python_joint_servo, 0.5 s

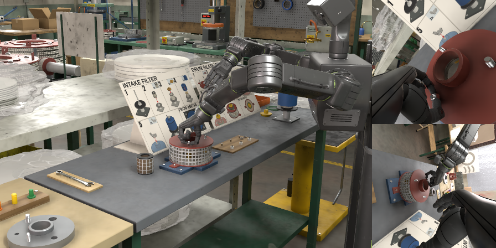R joints 95 59 -78 125 82 -57 -21, 491 -124 232, 53 -8 -84, 15 99 0, 72, tips 13 -3 104, 18 82 105, 4 81 105, -11 82 102, -23 82 89. L joints 112 37 -125 109 58 -53 66, 557 143 83, 4 19 -98, -96 29 2, 2, tips 16 -29 91, 17 -50 91, 6 -37 56, -8 -33 50, -17 -33 45. Torso joints 643. Base. Camera 388 1690 614, 11 -95 -28, -99 -12 1
right.servo_j([1.657, 1.027, -1.369, 2.174, 1.433, -0.998, -0.374])
right.gripper.move(0.072)
right.move_thumb(0.013, -0.003, 0.104)
right.move_index(0.018, 0.082, 0.105)
right.move_middle(0.004, 0.081, 0.105)
right.move_ring(-0.011, 0.082, 0.102)
right.move_little(-0.023, 0.082, 0.089)
left.servo_j([1.949, 0.649, -2.186, 1.902, 1.020, -0.921, 1.151])
left.gripper.move(0.002)
left.move_thumb(0.016, -0.029, 0.091)
left.move_index(0.017, -0.050, 0.091)
left.move_middle(0.006, -0.037, 0.056)
left.move_ring(-0.008, -0.033, 0.050)
left.move_little(-0.017, -0.033, 0.045)
torso.move(0.643)
base.move(0.000, 0.000, 0.000)

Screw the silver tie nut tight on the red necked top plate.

right.servo_j([1.658, 1.026, -1.369, 2.172, 1.434, -0.999, -0.374])
right.move_thumb(0.013, -0.004, 0.104)
right.move_index(0.018, 0.082, 0.104)
right.move_middle(0.004, 0.082, 0.105)
right.move_ring(-0.010, 0.081, 0.102)
left.servo_j([1.862, 0.556, -2.069, 1.853, 1.026, -1.293, 1.542])
left.gripper.move(0.006)
left.move_thumb(0.016, -0.025, 0.091)
left.move_index(0.015, -0.051, 0.090)
left.move_middle(0.006, -0.037, 0.057)
left.move_ring(-0.008, -0.033, 0.051)
left.move_little(-0.017, -0.033, 0.046)
